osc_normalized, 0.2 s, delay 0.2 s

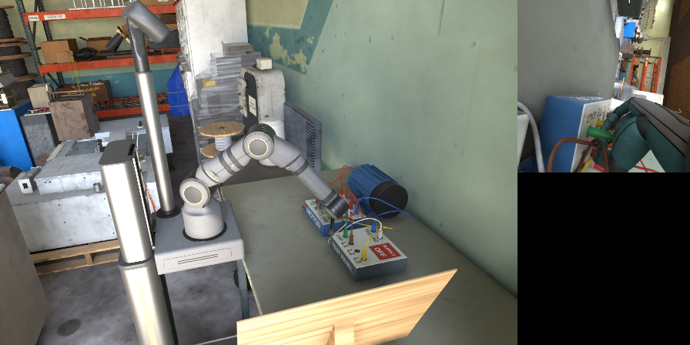R 519 4 70, 62 41 -67, -51 86 5, 1, tips 11 29 89, 16 47 92, 6 38 53. Base. Camera 39 -1062 764, 18 89 -41, 97 -23 -6

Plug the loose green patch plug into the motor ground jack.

[0.000, 0.000, 0.000, 0.000, 0.000, 0.000, 0.37, 0.005, -0.038, -0.006, -0.002, 0.028, -0.004, 0.000, -0.015, 0.006, 0.000, 0.000, 0.000]
